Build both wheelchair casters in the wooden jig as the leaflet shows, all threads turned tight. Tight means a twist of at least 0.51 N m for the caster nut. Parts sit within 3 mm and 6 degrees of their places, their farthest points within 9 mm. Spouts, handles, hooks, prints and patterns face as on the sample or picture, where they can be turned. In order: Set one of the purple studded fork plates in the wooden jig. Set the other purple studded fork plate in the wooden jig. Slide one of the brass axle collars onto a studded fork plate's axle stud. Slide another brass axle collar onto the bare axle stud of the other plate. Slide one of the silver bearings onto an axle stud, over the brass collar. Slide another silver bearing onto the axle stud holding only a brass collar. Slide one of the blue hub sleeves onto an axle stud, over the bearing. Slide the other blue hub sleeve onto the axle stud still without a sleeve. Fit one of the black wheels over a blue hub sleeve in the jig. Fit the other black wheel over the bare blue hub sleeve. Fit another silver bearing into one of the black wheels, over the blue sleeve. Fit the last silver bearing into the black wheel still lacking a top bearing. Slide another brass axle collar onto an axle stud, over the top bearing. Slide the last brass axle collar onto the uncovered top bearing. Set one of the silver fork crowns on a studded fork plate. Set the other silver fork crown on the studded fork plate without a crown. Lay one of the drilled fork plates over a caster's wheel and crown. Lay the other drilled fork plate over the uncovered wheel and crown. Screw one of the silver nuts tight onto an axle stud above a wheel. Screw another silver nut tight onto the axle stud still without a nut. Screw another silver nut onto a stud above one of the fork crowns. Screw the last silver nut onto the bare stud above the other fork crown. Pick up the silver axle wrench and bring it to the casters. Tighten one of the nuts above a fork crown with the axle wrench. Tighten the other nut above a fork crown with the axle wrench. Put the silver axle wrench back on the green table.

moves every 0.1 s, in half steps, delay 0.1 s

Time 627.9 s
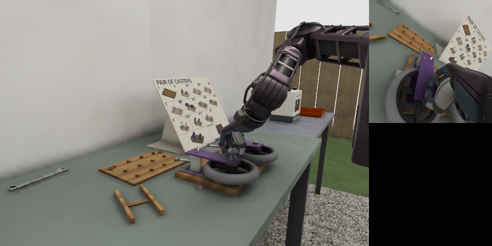C512 R535557407500600500448500585003t514526590i517547592m506537553r492535547l482534543e588480431

Rt500502499i500498499l500501500e491488495
R500498498t500499500i500501500r500499500l500499500
Rt499497500i500503500r500499500l500499500
R500498498500494500500t499494500i500506500e504492500
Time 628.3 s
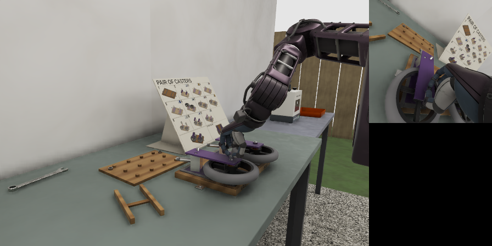C512 R535556407500600500448500585004t514526590i516547592m506537553r492535547l482534543e587479430

R498500498500454500500t500496500i499509500m500499504r500500503l501499503e535486507
R496500496500412500500t501499500i499506499m500500505r500499503e576494519
R498500496500392500500m500500505r500499506l501499505e609522528
R500498498500390500500m499500505e608536522
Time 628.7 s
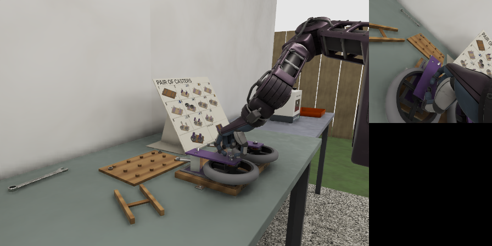C512 R535557406501600500418501558012t513522590i515556592m506537557r492534550l482533545e594477432

R498498500500400502500t501501500m499500505l500500503e583524513
R496500496500412502500r500500502e545508504
R496500496500428500500m500500502r500500502l500500501e518494500
R498500496500438500500l500500501e498482496
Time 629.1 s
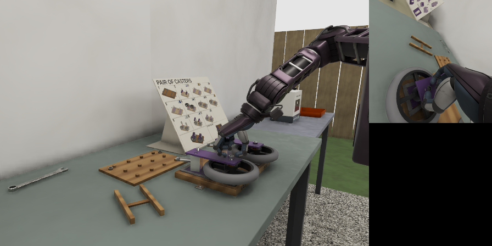C512 R535557406501600500400501494011t514523590i515556591m505537562r492534554l482533549e610481435

R498498498500446502500e494482497
R498498498500450502500e498502500
R498500498500450500500e505534506
R500500496500446498500
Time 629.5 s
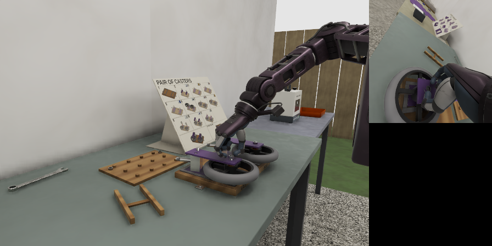C512 R534557406500600501410500457011t515523590i515556591m505537562r492534555l482533550e609479434

R501500494500438500500
R499500494500428500500
R499500494500412500500
R499500494500398500500
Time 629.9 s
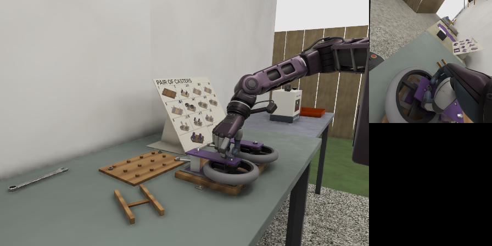C512 R534557406500600501439501421011t515523590i515556591m505537562r492534555l482533550e608489436

R501500494500388500500e419516489
R501500494500384500500
R501498494500382500500
R504500496502392498500
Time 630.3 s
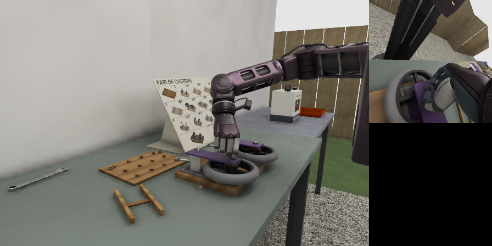C512 R534557405499600500513500401011t515523590i515556591m505537562r492534555l482533550e593495434

R504500498502430498500e425422467
hold
hold
hold
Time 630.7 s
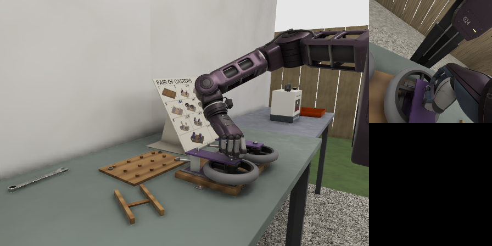C512 R535557405500600500552500415011t515523590i515556591m505537562r492534555l482533550e579486428

hold
R500498498t500505500i500496500
hold
R500498498500500502500i500496500
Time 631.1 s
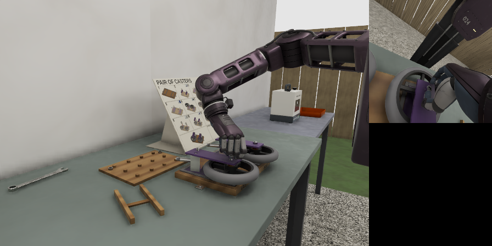C512 R535557405500600500552500414006t515526590i515553591m505537562r492534555l482533550e579485428

R500500498i500495500
Rt500497500
Ri501495500
Ri501495500
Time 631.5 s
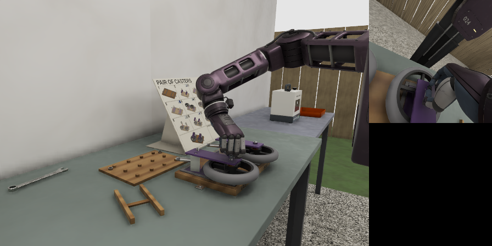C512 R535557405500600500552500414005t515525590i515549592m505537562r492534555l482533550e579486428

R500500498502506500500t500499500i500499500
R498500498502544500500t500503499i500498498
R496500500500588500500t501506498i501496497m500500497r500500498l500500498
R498500502498612500500t501507497i501494496l501500498
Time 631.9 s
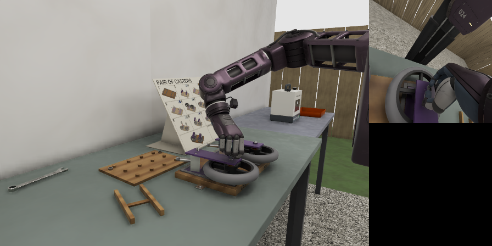C512 R535557405500600501534501406004t515525590i515548591m505537562r492534555l482533550e582486429

R498500502500616500500i501494497r500500497e599508527
R498500500500614500500t501506498i501493497m500500497l501501498
R498500500500612502500t500506498r500500498
R500500500498598502500m500500497r500500498l500500498
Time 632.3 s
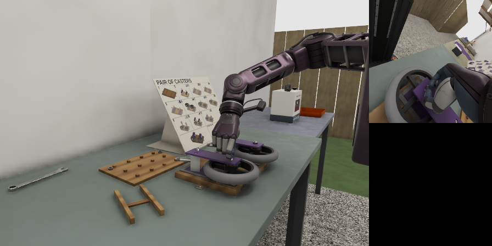C512 R534557406500600501446501416003t515526590i515548592m505537558r492534552l483534547e603484435

R500500500498580502500m500500497r500500498l500500498e538470499
R500500500500568500500e522468496
R500500500500558500500i501493496m500500498r500500498l500500498e505466493
R500500498498550500500e504480496
